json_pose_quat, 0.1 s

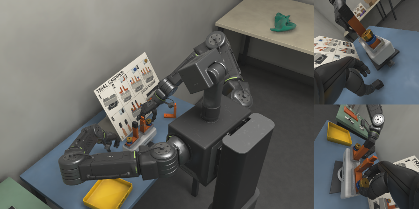R 437 -59 904, 0 0 -100, 49 87 0, 20, tips 14 23 104, 20 55 105, 5 56 104, -8 34 48, -18 35 43. L 480 138 826, 0 0 -100, -17 99 0, 28, tips 12 -19 104, 20 -60 105, 6 -59 105, -8 -34 55, -18 -33 49. Base. Camera -456 753 2035, 55 -53 -65, -70 -71 -1
{"right": {"position": [0.437, -0.059, 0.904], "rotation": [0.001, 0.252, 0.968, -0.001], "gripper": 0.020, "thumb": [0.014, 0.023, 0.104], "index": [0.020, 0.055, 0.105], "middle": [0.005, 0.056, 0.104], "ring": [-0.008, 0.034, 0.048], "little": [-0.018, 0.035, 0.043]}, "left": {"position": [0.480, 0.138, 0.826], "rotation": [0.002, -0.086, 0.996, -0.002], "gripper": 0.028, "thumb": [0.012, -0.019, 0.104], "index": [0.020, -0.060, 0.105], "middle": [0.006, -0.059, 0.105], "ring": [-0.008, -0.034, 0.055], "little": [-0.018, -0.033, 0.049]}, "base": [0.000, 0.000, 0.000]}

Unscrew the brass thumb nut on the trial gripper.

{"right": {"position": [0.438, -0.060, 0.904], "rotation": [0.001, 0.260, 0.966, -0.001], "gripper": 0.005, "thumb": [0.013, 0.027, 0.103], "index": [0.019, 0.052, 0.104], "middle": [0.005, 0.054, 0.103], "ring": [-0.009, 0.035, 0.047], "little": [-0.018, 0.034, 0.043]}, "left": {"rotation": [0.001, -0.086, 0.996, -0.003], "thumb": [0.013, -0.019, 0.104], "middle": [0.006, -0.060, 0.105], "ring": [-0.008, -0.034, 0.056]}}
